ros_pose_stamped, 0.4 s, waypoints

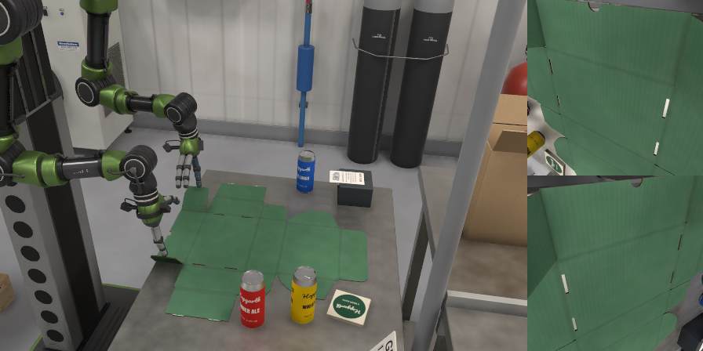R 345 -127 120, 10 53 -84, -11 85 52, 126, tips 0 -77 145, 12 74 147, -12 74 147. L 338 90 121, 14 -52 -84, 5 85 -52, 126, tips 0 77 144, 12 -74 147, -12 -74 147. Base. Camera 797 -1140 943, -16 84 -52, 98 19 1
right_pose: {position: {x: 0.3447, y: -0.1271, z: 0.1204}, orientation: {x: -0.037, y: 0.959, z: 0.273, w: 0.065}}
right_gripper: {position: 0.1261}
right_thumb: {thumb_x: 0.0000, thumb_y: -0.0770, thumb_z: 0.1447}
right_index: {index_x: 0.0115, index_y: 0.0737, index_z: 0.1467}
right_middle: {middle_x: -0.0115, middle_y: 0.0737, middle_z: 0.1467}
left_pose: {position: {x: 0.3377, y: 0.0902, z: 0.1208}, orientation: {x: 0.004, y: 0.959, z: -0.272, w: 0.073}}
left_gripper: {position: 0.1261}
left_thumb: {thumb_x: 0.0000, thumb_y: 0.0773, thumb_z: 0.1444}
left_index: {index_x: 0.0115, index_y: -0.0741, index_z: 0.1465}
left_middle: {middle_x: -0.0115, middle_y: -0.0741, middle_z: 0.1465}
base: {forward: 0.0000, left: 0.0000, turn_left: 0.000}

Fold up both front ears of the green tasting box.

right_pose: {position: {x: 0.3439, y: -0.1232, z: 0.1204}, orientation: {x: -0.038, y: 0.956, z: 0.283, w: 0.063}}
right_gripper: {position: 0.1161}
right_thumb: {thumb_x: 0.0000, thumb_y: -0.0660, thumb_z: 0.1487}
right_index: {index_x: 0.0115, index_y: 0.0736, index_z: 0.1468}
right_middle: {middle_x: -0.0115, middle_y: 0.0736, middle_z: 0.1468}
left_pose: {position: {x: 0.3368, y: 0.0850, z: 0.1209}, orientation: {x: 0.005, y: 0.957, z: -0.283, w: 0.071}}
left_gripper: {position: 0.1161}
left_thumb: {thumb_x: 0.0000, thumb_y: 0.0651, thumb_z: 0.1490}
base: {forward: 0.0003, left: -0.0002, turn_left: 0.000}
